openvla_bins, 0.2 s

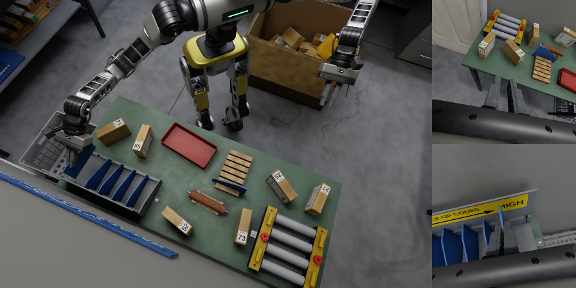R -504 66 861, -30 88 36, -92 -36 12, 3. L 373 -139 838, -21 92 34, -97 -25 7, 14. Base. Camera 987, 4 -39 -92

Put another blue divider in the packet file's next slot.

124 138 133 128 128 128 0 128 128 128 128 128 128 33 128 128 128
